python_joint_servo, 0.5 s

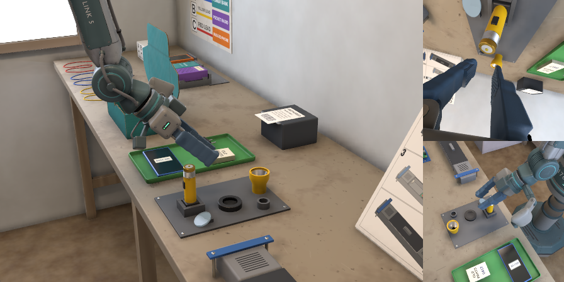R joints -4 40 128 24 -34 -11, 612 -15 127, 69 -18 -70, 21 98 -5, 34. Torso joints 247. Camera 209 -918 590, 38 83 -41, 90 -43 -2
arm.servo_j([-0.074, 0.694, 2.232, 0.423, -0.600, -0.185])
arm.gripper.move(0.034)
torso.move(0.247)

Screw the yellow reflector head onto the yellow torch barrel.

arm.servo_j([0.026, 0.733, 1.858, 0.178, 0.163, -0.591])
arm.gripper.move(0.060)
